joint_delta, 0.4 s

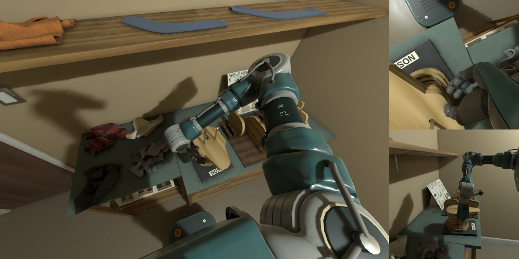R joints 94 32 -124 123 66 -74 -19, 393 -131 161, 38 -68 -63, -24 59 -77, 17, tips 15 31 125, 24 63 126, 6 63 125, -10 40 66, -21 39 59. Torso joints 812. Base. Head -20 53. Camera 123 -29 725, 56 -20 -80, -34 -94 0

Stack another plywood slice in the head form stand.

R526503531519542486500509t500495500i500504500m500504500r500500500l501500500 B500500500 E500500
